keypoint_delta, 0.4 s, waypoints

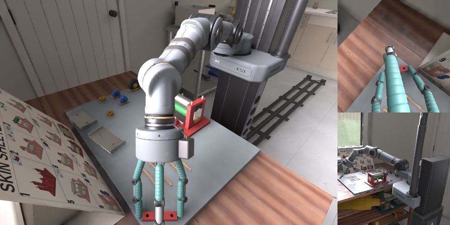R -7 421 180, 2 83 -56, -85 -28 -44, 93. Base. Camera 467, 2 60 80, 100 -3 0

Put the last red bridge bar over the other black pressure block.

R507403556488498498483538567 B500500500
